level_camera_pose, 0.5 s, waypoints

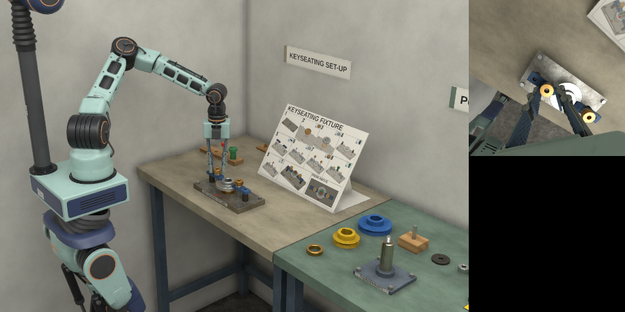R -69 893 2010, -1 100 0, 100 1 -3, 31. Base. Camera 988, 0 39 92, 100 1 0
R483723753499600500600501497031 B500500500

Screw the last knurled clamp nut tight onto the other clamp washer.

R483723753500600500554500416027
